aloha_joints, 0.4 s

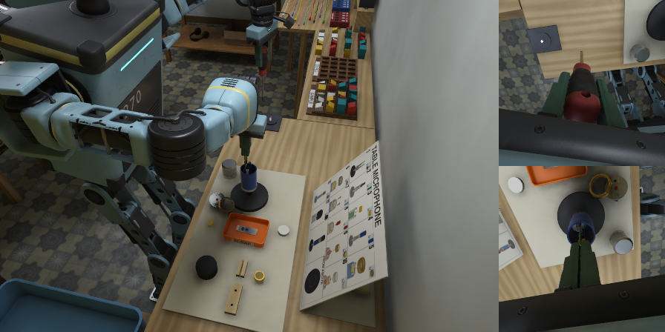R joints 105 13 -102 101 -88 80 -3, 388 -1 233, -1 -2 -100, -100 -1 1, 0. L joints 123 65 -99 122 -77 94 37, 371 302 364, 1 0 -100, -34 -94 -1, 31. Torso joints 502. Base. Camera 582 -687 889, -18 68 -71, 97 24 -2
[2.150, 1.131, -1.732, 2.128, -1.350, 1.639, 0.640, 0.29, 1.838, 0.224, -1.777, 1.769, -1.537, 1.391, -0.047, 0.00, 0.502, 0.000, 0.000, 0.000]

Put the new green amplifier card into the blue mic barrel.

[2.155, 1.133, -1.729, 2.130, -1.348, 1.641, 0.640, 0.00, 1.853, 0.185, -1.784, 1.756, -1.529, 1.371, -0.030, 0.00, 0.501, 0.000, 0.000, 0.000]
